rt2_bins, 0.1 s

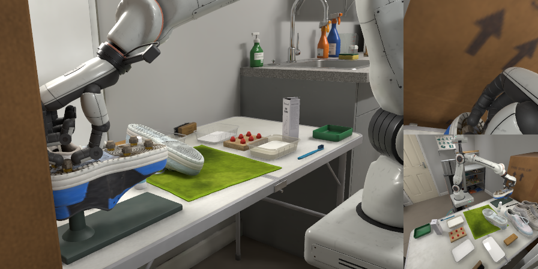R 457 530 858, 5 10 -99, 43 90 11, 2, tips 24 48 155, 26 81 157, 9 62 98, -14 58 87, -30 57 79. Base. Camera -164 844 1072, 66 -71 -24, -73 -68 -3

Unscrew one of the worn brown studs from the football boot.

0 128 128 128 128 128 147 255 128 128 128 128 128 128 128 128 128 128 128 128 128 128 128 128 128 128
